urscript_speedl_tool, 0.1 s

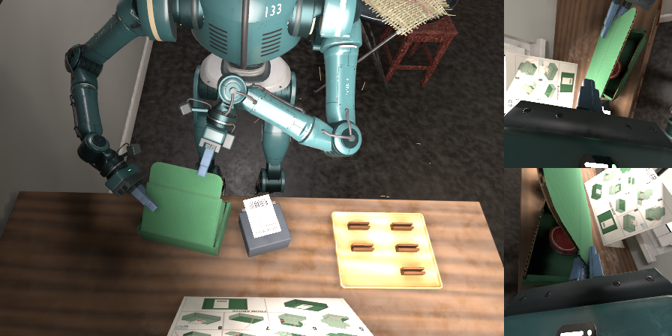R -221 819 364, 72 44 -54, -7 -73 -68, 7. L -86 705 406, -32 73 -60, 7 65 76, 0. Base. Camera 939, 4 86 51, 100 -5 0

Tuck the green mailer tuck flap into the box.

speedl(in_tool([-0.002, -0.017, 0.001, -0.04, -0.05, -0.16]), a=5) # right
rq_move(255) # right
speedl(in_tool([0.105, 0.056, 0.094, 0.35, -0.60, 0.38]), a=5) # left
rq_move(255) # left
set_base([0.000, 0.000, 0.00])
